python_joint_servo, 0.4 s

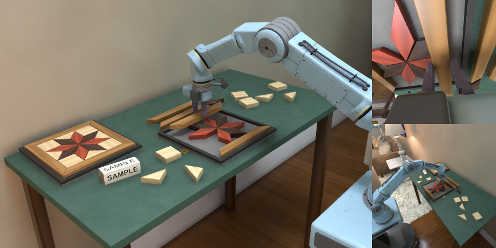R joints -8 56 -14 63 -8 74 -116, 718 17 63, 0 0 -100, 100 0 0, 29. Torso joints 463. Base. Camera -182 957 659, 65 -62 -44, -70 -71 -4
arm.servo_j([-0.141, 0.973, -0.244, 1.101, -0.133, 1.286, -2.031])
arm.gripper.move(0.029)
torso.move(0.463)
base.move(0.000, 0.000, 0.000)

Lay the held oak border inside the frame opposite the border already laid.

arm.servo_j([-0.113, 1.103, -0.241, 0.832, -0.189, 1.449, -2.062])
arm.gripper.move(0.021)
